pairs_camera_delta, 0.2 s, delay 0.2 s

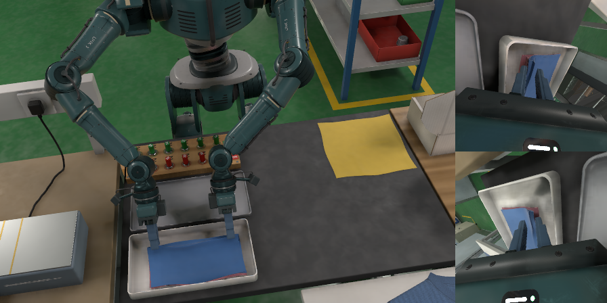R -196 247 1258, 14 97 21, -6 -20 98, 18. L 7 219 1262, 13 97 20, 5 19 -98, 18. Base. Camera 1097, -7 -69 -72

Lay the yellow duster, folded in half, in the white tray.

R: position x=-4 y=-19 z=-5 | L: position x=-3 y=-19 z=-5 | base forward=+0 left=+0 turn_left=+0.0
